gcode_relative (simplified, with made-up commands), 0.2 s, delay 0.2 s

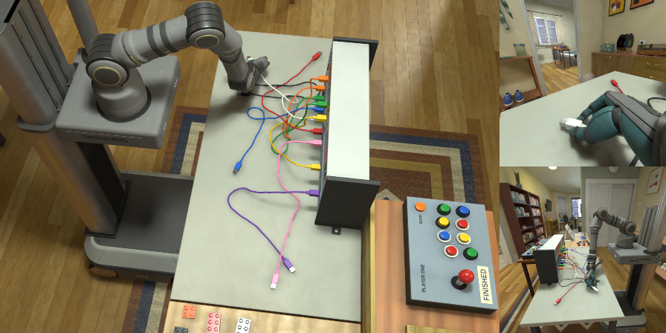R 369 317 21, -38 62 -69, 85 53 0, 4, tips 13 28 105, 13 51 106, 5 37 57. Base. Camera 491 -824 1262, -6 51 -86, 99 12 0

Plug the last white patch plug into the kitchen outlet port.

G91 G1 X-0.4 Y-0.1 Z0.6 A0.0 B0.0 C0.0 S0.0
